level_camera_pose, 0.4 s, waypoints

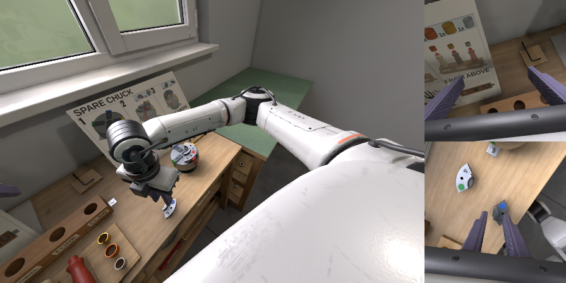R -153 437 181, -3 100 2, 96 3 -27, 32. L -511 312 99, -40 82 41, 72 0 70, 128. Base. Camera 505, 0 71 70, 100 0 0
R462609295497600502596503473032 L372578275460582541572500570128 B500500500

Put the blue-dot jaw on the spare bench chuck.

R462620295500600500596500471032
